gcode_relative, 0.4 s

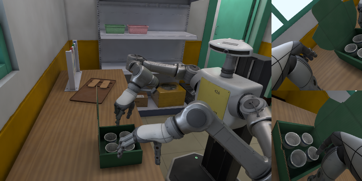R 637 -4 116, 9 -10 -99, 86 50 3, 41, tips 12 11 134, 17 88 135, 7 48 71, -11 44 64. L 672 284 177, 18 -10 -98, -86 46 -21, 104, tips 9 10 133, 25 -112 135, 6 -113 135, -11 -113 131. Base. Camera 863 694 619, -34 -84 -43, -93 36 4

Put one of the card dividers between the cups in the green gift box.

T1 G91 G1 X1.8 Y-96.7 Z17.2 A3.6 B0.6 C-13.2 S39.3
T1 M100 (thumb) -0.2 1.8 0.0
T1 M100 (middle) 0.0 -0.7 6.2
T1 M100 (ring) -0.2 0.2 3.3
